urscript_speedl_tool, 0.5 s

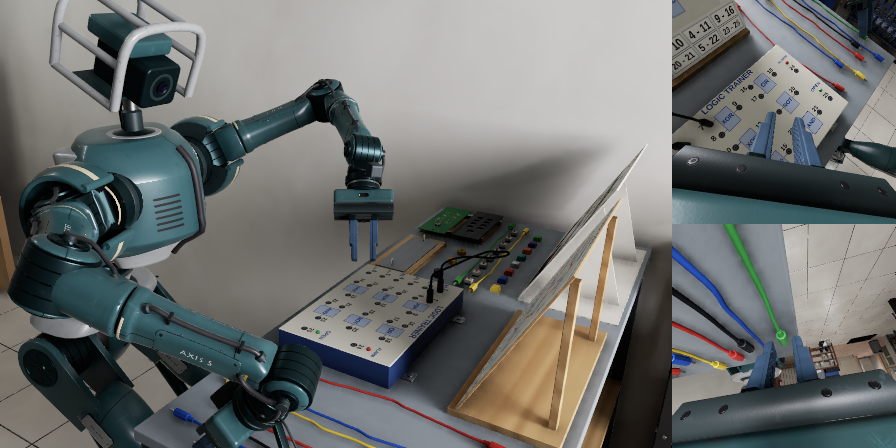R -168 576 678, -57 74 36, -53 0 -85, 22. L 53 455 1035, -1 77 -64, -100 2 3, 22. Base. Camera 600, 0 36 93, 100 0 0

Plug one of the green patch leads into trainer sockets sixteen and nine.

speedl(in_tool([0.010, -0.001, 0.016, 0.00, -0.04, 0.01]), a=5) # right
rq_move(254) # right
speedl(in_tool([0.000, 0.000, 0.000, 0.00, 0.00, 0.00]), a=5) # left
rq_move(203) # left
set_base([0.000, 0.000, 0.000])
